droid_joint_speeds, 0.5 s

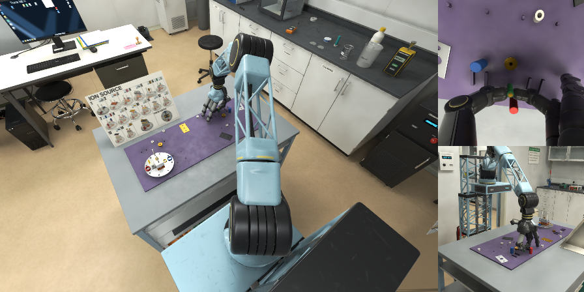R joints 38 65 16 69 -20 49 -111, 787 -406 31, 0 0 -100, -7 100 0, 6, tips 0 -17 157, 30 105 172, 0 12 159, -30 99 174. Torso joints 630. Base. Camera 1 159 914, 49 -36 -80, -59 -81 0

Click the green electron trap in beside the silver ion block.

[0.00, -0.21, 0.06, 0.25, -0.04, -0.03, -0.10, 1.00, 0.000, 0.000, 0.000, 0.000, -0.007, 0.003, 0.000, 0.000, 0.000, 0.000, -0.009, 0.004, 0.000, 0.000, 0.000, 0.000]
